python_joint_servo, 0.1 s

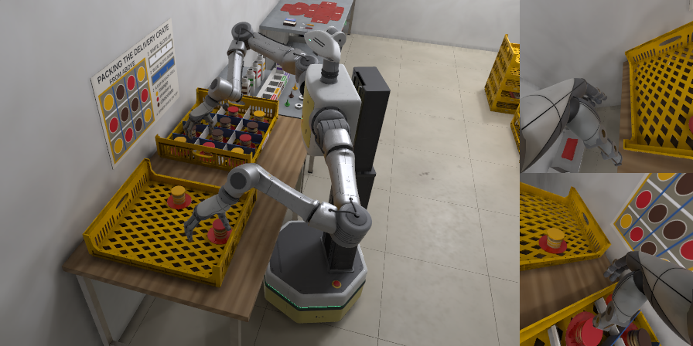R joints 83 67 -100 133 37 -57 88, 570 -152 943, -1 -1 -100, 96 29 -1, 80, tips 11 3 133, 26 98 135, 7 99 136, -11 43 71. L joints -5 79 15 128 62 -77 43, 506 522 1030, 0 0 -100, -99 -17 0, 104, tips 9 10 133, 25 -112 135, 6 -113 135, -11 -113 131. Torso joints 705. Base. Camera 423 1474 2032, -6 -77 -63, -100 6 2
right.servo_j([1.457, 1.169, -1.749, 2.329, 0.643, -0.993, 1.539])
right.gripper.move(0.080)
right.move_thumb(0.011, 0.003, 0.133)
right.move_index(0.026, 0.098, 0.135)
right.move_middle(0.007, 0.099, 0.136)
right.move_ring(-0.011, 0.043, 0.071)
left.servo_j([-0.094, 1.386, 0.265, 2.226, 1.087, -1.342, 0.758])
left.gripper.move(0.104)
left.move_thumb(0.009, 0.010, 0.133)
left.move_index(0.025, -0.112, 0.135)
left.move_middle(0.006, -0.113, 0.135)
left.move_ring(-0.011, -0.113, 0.131)
torso.move(0.705)
base.move(0.000, 0.000, 0.000)

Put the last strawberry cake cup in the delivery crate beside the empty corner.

right.servo_j([1.469, 1.046, -1.747, 2.290, 0.630, -0.970, 1.507])
left.servo_j([-0.094, 1.387, 0.269, 2.226, 1.090, -1.343, 0.757])
torso.move(0.704)
